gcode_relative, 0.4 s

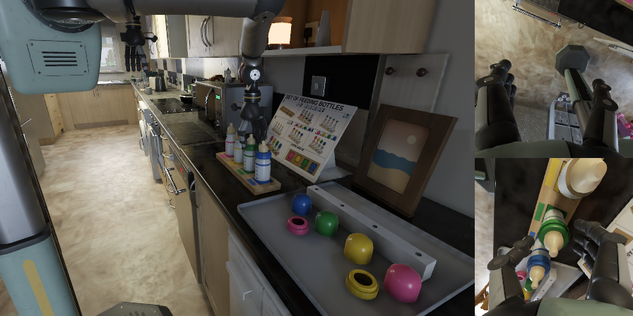R 566 -160 1054, 0 0 -100, 98 22 0, 65, tips 0 -42 145, 23 40 146, 0 40 146, -23 40 146. L 364 319 1299, 0 1 -100, 0 -100 -1, 126, tips 0 76 145, 23 -74 147, 0 -74 147, -23 -74 147. Base. Camera -18 -794 1331, 59 72 -37, 77 -63 0

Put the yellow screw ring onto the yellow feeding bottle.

T1 G91 G1 X-4.5 Y-14.3 Z51.3 A0.0 B0.0 C0.0 S62.5
T2 G91 G1 X-0.1 Y0.6 Z-0.1
